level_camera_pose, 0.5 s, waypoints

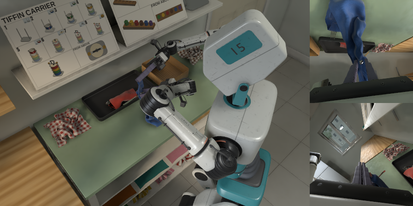R -73 893 968, -62 17 -77, -41 77 50, 2. L -49 974 952, -79 50 34, -39 0 -92, 27. Base. Camera 1942, 0 74 67, 100 0 0
R482723492438517423459577550002 L488743488421550534461500408027 B500500500

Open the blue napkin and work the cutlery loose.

R482723492438517423459577550000 L486744489421550534460500408023
